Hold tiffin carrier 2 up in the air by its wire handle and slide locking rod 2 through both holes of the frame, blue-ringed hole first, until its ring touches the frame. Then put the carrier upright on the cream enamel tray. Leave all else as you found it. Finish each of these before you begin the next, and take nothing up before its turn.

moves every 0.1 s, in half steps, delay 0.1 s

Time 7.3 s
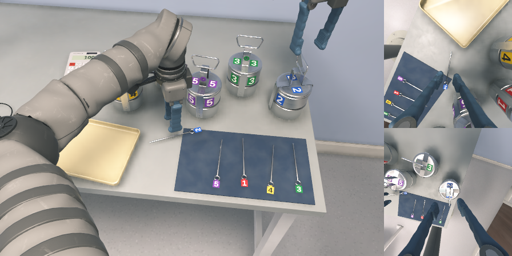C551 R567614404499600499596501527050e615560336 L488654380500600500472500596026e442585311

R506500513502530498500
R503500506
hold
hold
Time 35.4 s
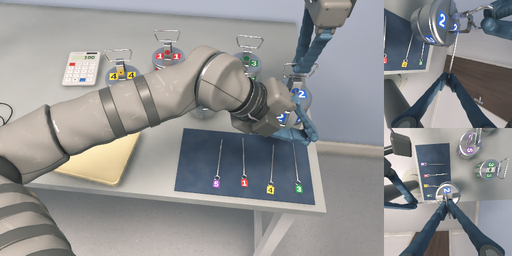C551 R554605375500600500500500600000e626546333 L556619344577563506564423499001e431585303

hold
hold
hold
L500500502
hold
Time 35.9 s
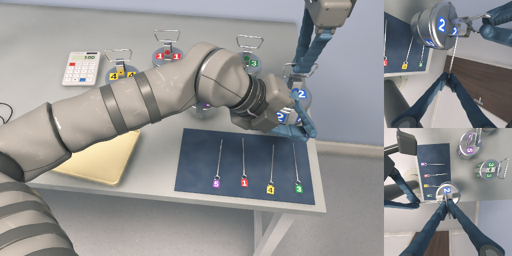C551 R554605375500600500500500600000e626546333 L556619345577563506564423499001e432585303

L499500504
L499500506
L501498508
L501498510
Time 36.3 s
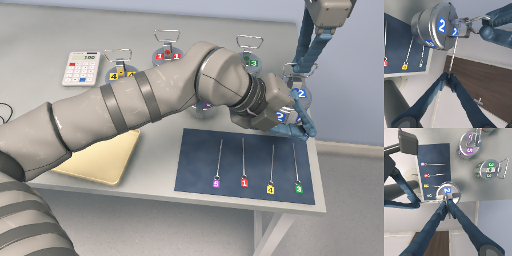C551 R554605375500600500500500600000e626546333 L556619346577563506564423499001e432585303

L501498510
L501500510
L499500510
L499500510
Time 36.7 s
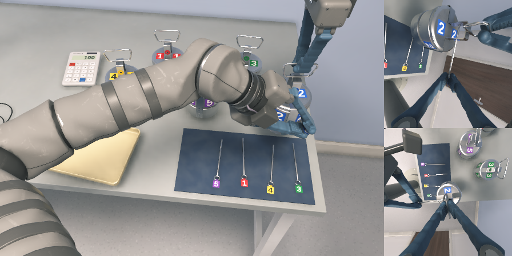C551 R554605375500600500500500600000e626546333 L556619348577563506564423499001e433585304

hold
hold
hold
hold
L500500500500500500510
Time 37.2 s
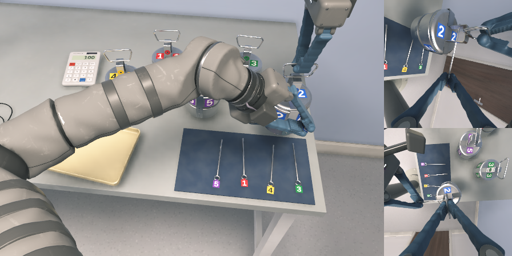C551 R554605375500600500500500600000e626546333 L556619349577563506564423499001e433585304

L500500500500500500507
hold
hold
L501500490
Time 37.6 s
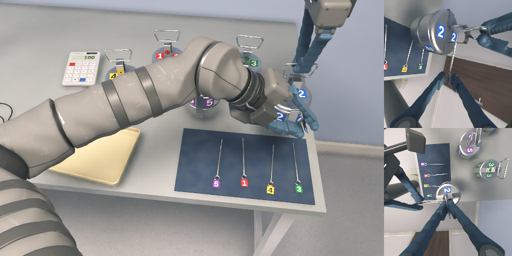C551 R554605375500600500500500600000e626546333 L556619349577563506564423499016e433585304

L501500474496504501500
L502500458494506501500
L501498448492508501500
L502498452492506501500
